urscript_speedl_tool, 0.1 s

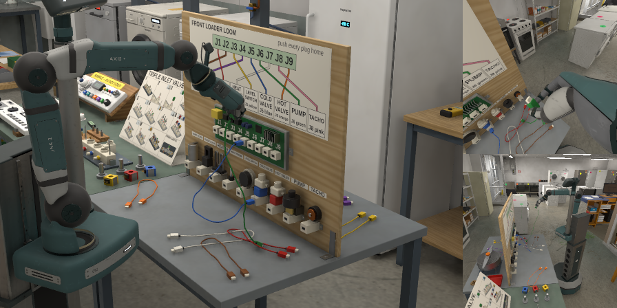R 3 520 1813, 12 73 67, 81 31 -49, 5, tips 16 33 125, 17 60 126, 6 45 63. Base. Camera 995, 0 33 94, 100 1 0

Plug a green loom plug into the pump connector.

speedl(in_tool([-0.049, -0.009, -0.021, 0.03, -0.15, 0.15]), a=5)
rq_move(255)
set_thumb([0.000, 0.000, 0.000])
set_index([0.000, 0.000, 0.000])
set_middle([0.000, 0.000, 0.000])
set_base([0.000, 0.000, 0.00])
